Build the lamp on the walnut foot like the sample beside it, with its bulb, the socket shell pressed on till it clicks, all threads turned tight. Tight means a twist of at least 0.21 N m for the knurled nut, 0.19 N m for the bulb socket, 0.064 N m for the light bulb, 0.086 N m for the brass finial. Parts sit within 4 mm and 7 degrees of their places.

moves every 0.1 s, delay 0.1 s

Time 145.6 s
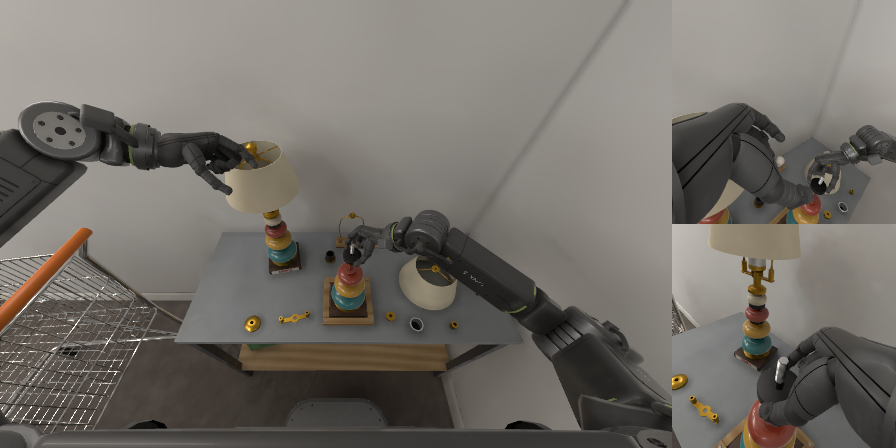C548 R511624332451585480461500592028t513511604i513565606m505538553r492536547l482535543e599601273 L460557331575561472459509409039t513496605i512426605m506464562r492466555l482467550e377561265 E500548

R500536498t500513499i501487498
R501526499t501511499i501489498m500500499
R501516499t501513499i501487498
Rt501507499i501493499
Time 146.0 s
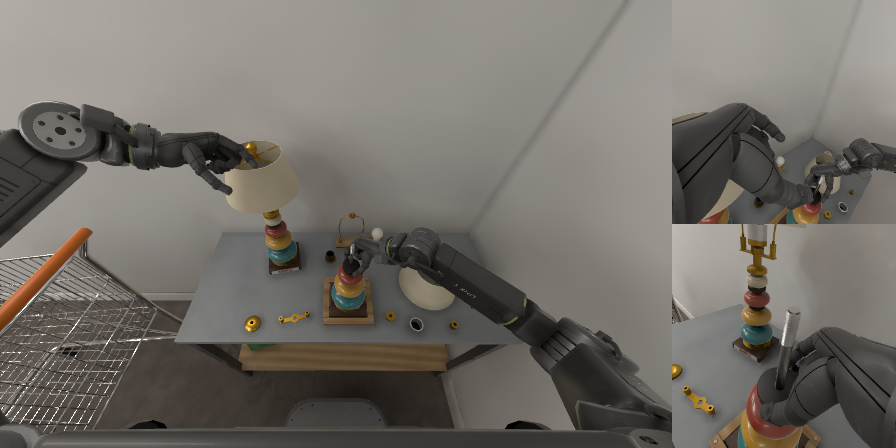C548 R511632332451585480461500592028t512511604i513564605m505538553r492536547l482535543e599604270 L460557331575561472459509409039t513496605i512426605m506464562r492466555l482467550e377561265 E500548

Rt500502500i500498500m500500501
Rt500499500i500501500m500500501
Rt500499500i500501500
Rt500498500i500502500
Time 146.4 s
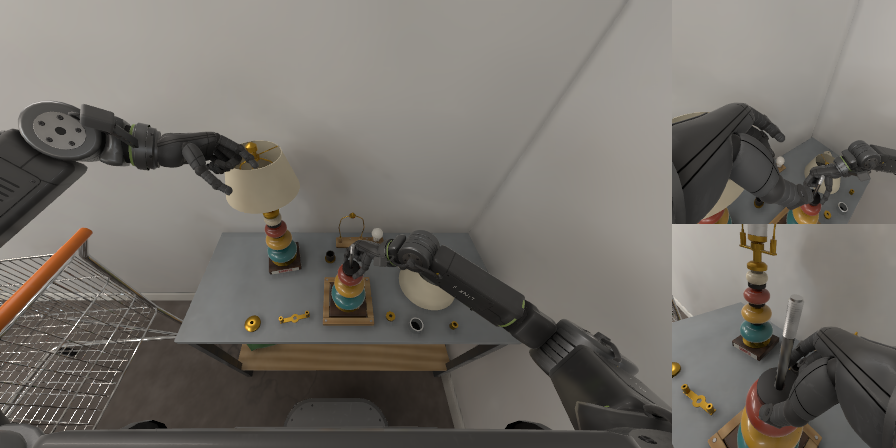C548 R511633332451585480461500592030t512509604i513566606m505538553r492536547l482535543e598604270 L460557331575561472459509409039t513496605i512426605m506464562r492466555l482467550e377561265 E500548

Rt500498500i500502500
Rt500495500i500507500m500500502r500500501l500500501
Ri500507500m500499505r500499504l500499503
Rm500500505r500499503
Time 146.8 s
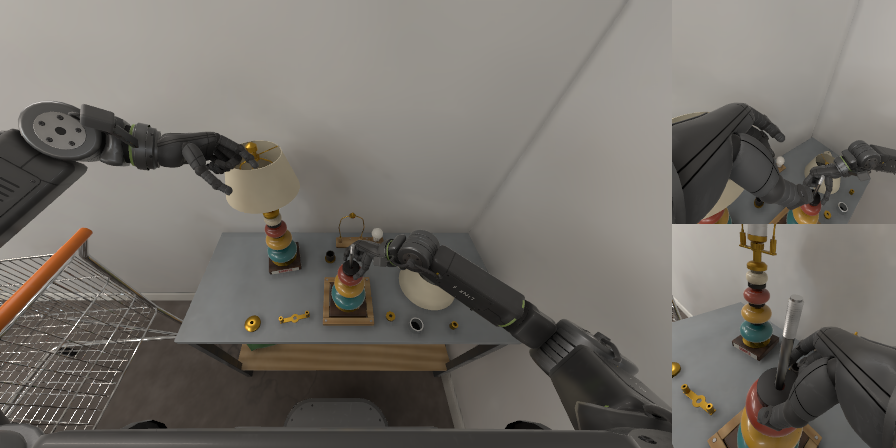C548 R511632332451585480461500592037t512505604i513572606m505537556r492536549l482534544e598604270 L460557331575561472459509409039t513496605i512426605m506464562r492466555l482467550e377561265 E500548

Rm500500505r500499505l501499504
Rm500500504r500500503l500500503
Rr500500503
Rl500500501
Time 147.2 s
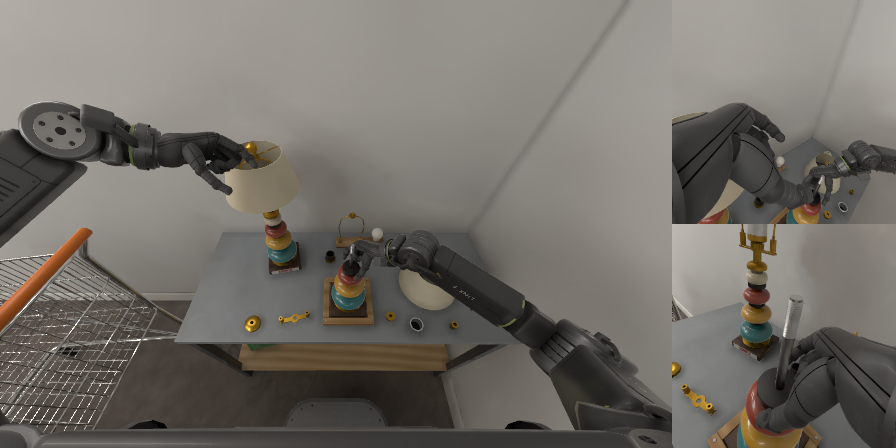C548 R511632332451585480461500592039t512503604i513574606m505537562r492535554l482534548e598604270 L460557331575561472459509409039t513496605i512426605m506464562r492466555l482467550e377561265 E500548

Rl500500501
Rm500500501r500499501
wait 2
Rr500500501
Rt500499500i499503500
Rt500494500i499508500
Rt501489500i500512499l501499501
Rt501488499i501511498
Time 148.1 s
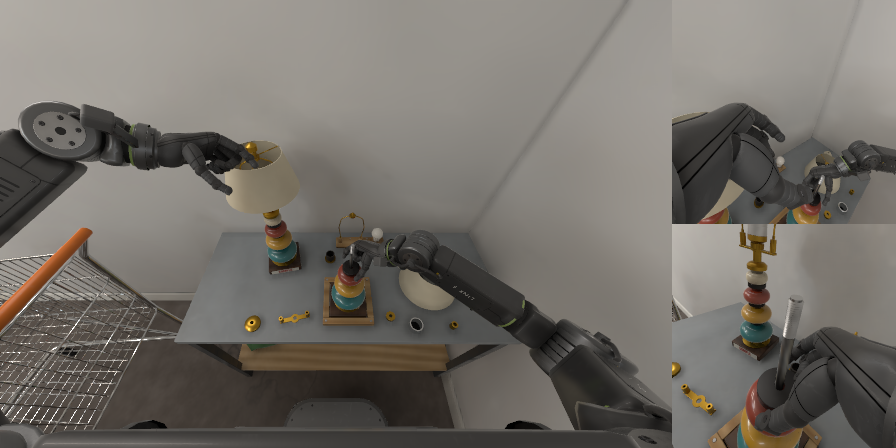C548 R511632332451585480461500592050t512497605i512583605m505537563r492534555l482533549e598604270 L460557331575561472459509409039t513496605i512426605m506464562r492466555l482467550e377561265 E500548

hold
Ri500502499
hold
hold
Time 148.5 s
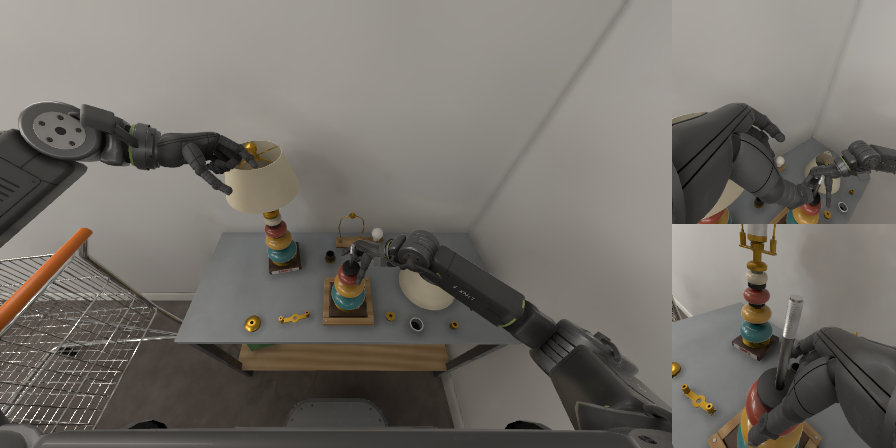C548 R511632332451585480461500592059t513490603i513586605m505537563r492534556l482533550e598604270 L460557331575561472459509409039t513496605i512426605m506464562r492466555l482467550e377561265 E500548

R509485502
R518474506500501500500t500502501i500497501
R534474509501507500500t500507501i500492496e519485493
R546486511502515500500t500510498i500489491
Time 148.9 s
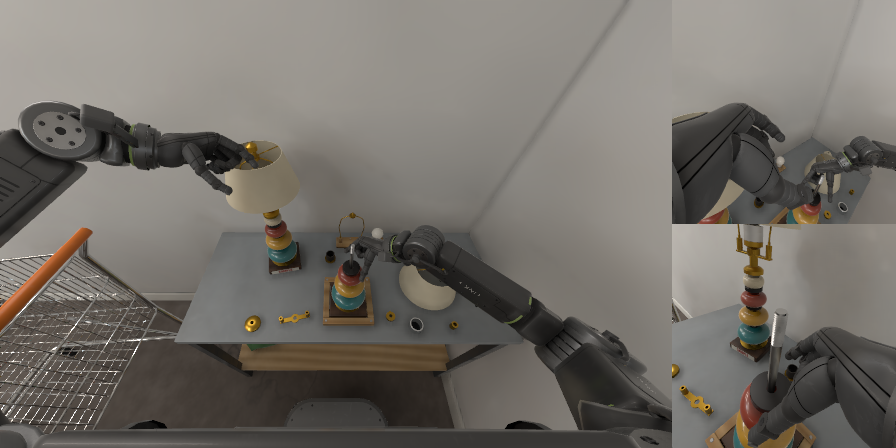C548 R517626334450585482465499594051t513493604i513577604m505537563r492534556l482533550e602601271 L460557331575561472459509409039t513496605i512426605m506464562r492466555l482467550e377562265 E500548

R556506511503524499500t500511494i500490487
R561521510504529498500i500495491
R565527512504531498500t499503495i500497494
R567525514504529498500t502497492
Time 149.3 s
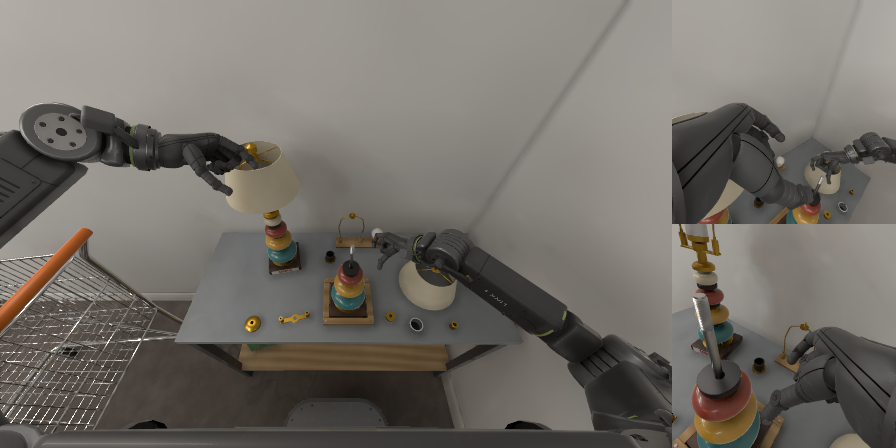C548 R533631338449586498490497599033t512508605i513570593m505537563r492534556l482533550e609599260 L460557331575561472459509409039t513496605i512426605m506464562r492466555l482467550e377562265 E500548

R570518518502526497500i500499499
R571511520501522497500t499498492
R572506522500519497500t500502494
R573503522500518497500t500504495e512487492
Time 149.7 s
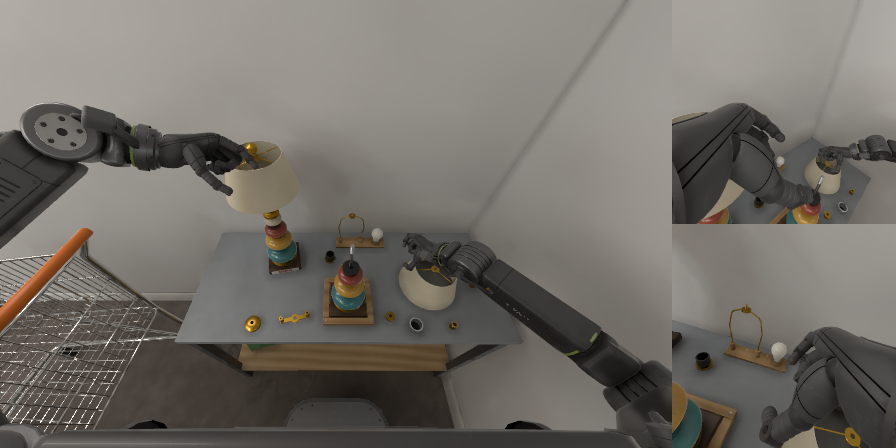C548 R555636345452587512515495599034t513507594i513569592m505537563r492534556l482533550e614596253 L460557331575561472459509409039t513496605i512426605m506464562r492466555l482467550e377562265 E500548

R573504522500518497500t500502501i500497500m500500499
R572508520499519497500t499500500i500500499m500499500
R571514518499519496500t500501499i500501500
R570521515498520496500
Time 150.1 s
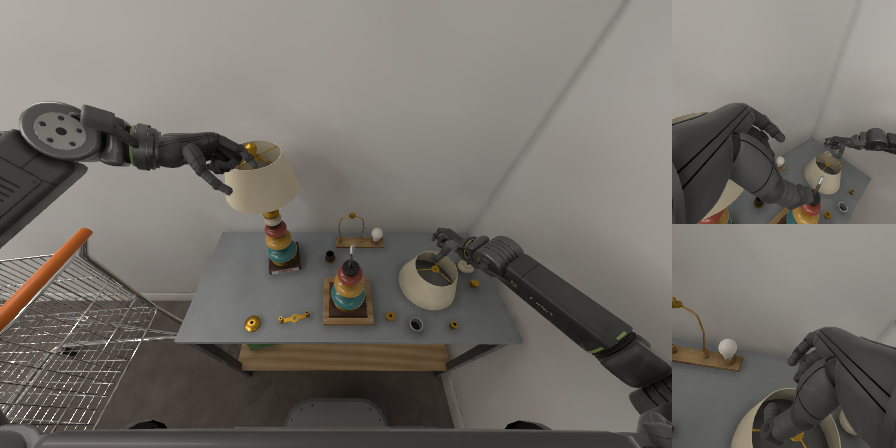C548 R578638352458588520534495594030t513509592i513568591m505536563r492534556l482533550e617592251 L460557331575561473459509409039t513496605i512426605m506464562r492466555l482467550e377562266 E500548

R568528512497520496500
R566534508497521497500t500500499
R563540505496521497500
R560545502496521497500
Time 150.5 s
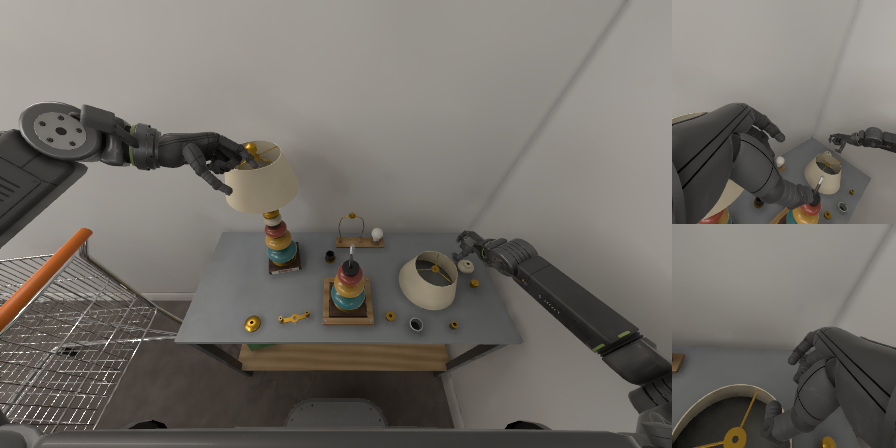C548 R599647355465590525553497584030t513510591i513569592m505536563r492534556l482533550e616594251 L460557331575561473459509409039t513496605i512426605m506464562r492466555l482467550e377562265 E500548

R556548501496521497500
R552547500496520497500
R543541499496517498500
R533531499497513498500
